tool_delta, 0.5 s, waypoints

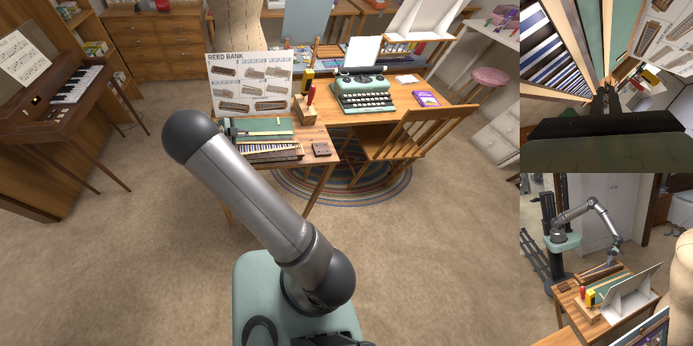R -62 575 609, 72 48 51, -10 -65 76, 8. Camera 1447, 0 82 57, 100 0 0

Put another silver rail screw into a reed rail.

R553482420482463419492
